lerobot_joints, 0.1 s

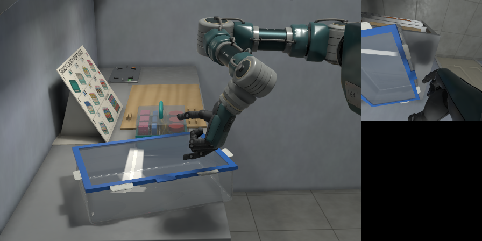R joints 94 19 -96 111 56 -101 -42, 532 -23 219, 76 -58 -27, -4 37 -93, 53, tips 15 1 125, 15 96 125, 6 43 74, -10 40 66, -21 39 60. Torso joints 684. Base. Camera 782 1048 644, -21 -92 -33, -97 22 -2
{"j1.pos": 94.1, "j2.pos": 18.6, "j3.pos": -96.1, "j4.pos": 111.3, "j5.pos": 56.0, "j6.pos": -100.8, "j7.pos": -42.4, "grip.pos": 56, "thumb_x.pos": 15.5, "thumb_y.pos": 1.2, "thumb_z.pos": 124.8, "index_x.pos": 15.4, "index_y.pos": 95.9, "index_z.pos": 125.5, "middle_x.pos": 6.1, "middle_y.pos": 43.3, "middle_z.pos": 74.0, "ring_x.pos": -9.8, "ring_y.pos": 40.3, "ring_z.pos": 66.0, "little_x.pos": -21.4, "little_y.pos": 38.8, "little_z.pos": 59.7, "t1.pos": 684.3, "forward.pos": 0.0, "left.pos": 0.0, "turn_left.pos": 0.0}

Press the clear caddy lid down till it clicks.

{"j1.pos": 92.6, "j2.pos": 17.7, "j3.pos": -97.3, "j4.pos": 111.2, "j5.pos": 54.4, "j6.pos": -100.5, "j7.pos": -41.0, "grip.pos": 41, "thumb_x.pos": 15.5, "thumb_y.pos": 11.2, "thumb_z.pos": 124.8, "index_x.pos": 15.4, "index_y.pos": 83.8, "index_z.pos": 125.5, "middle_x.pos": 6.1, "middle_y.pos": 43.3, "middle_z.pos": 73.9, "ring_x.pos": -9.8, "ring_y.pos": 40.6, "ring_z.pos": 65.9, "little_x.pos": -21.2, "little_y.pos": 38.8, "little_z.pos": 59.8, "t1.pos": 684.3, "forward.pos": 0.0, "left.pos": -0.1, "turn_left.pos": 0.0}
